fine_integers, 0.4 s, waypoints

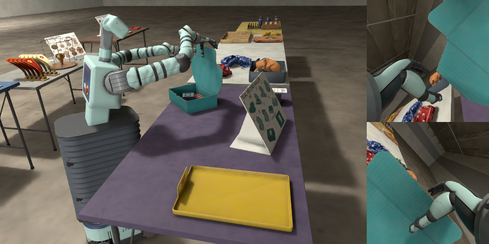R 708 -17 317, 38 2 -92, 92 6 38, 81, tips 13 -11 103, 18 89 104, 3 89 105. L 719 219 231, 60 -24 -76, -71 29 -65, 57, tips 13 -5 104, 18 -74 105, 4 -74 105. Base. Camera -165 -1576 698, 36 83 -43, 90 -42 -6
70788,-1700,31719,19442,20702,4098,8060,1274,-1064,10318,1803,8924,10416,301,8918,10529,71921,21884,23073,-14685,21859,-7974,5719,1264,-465,10449,1758,-7438,10544,352,-7449,10536,0,0,0

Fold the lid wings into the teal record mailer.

73201,-1794,28533,19556,20836,3866,8060,1284,-1076,10349,1798,8942,10451,303,8934,10527,71874,21863,23113,-14674,21857,-7977,5747,1272,-440,10449,1755,-7407,10533,352,-7463,10538,5,9,2
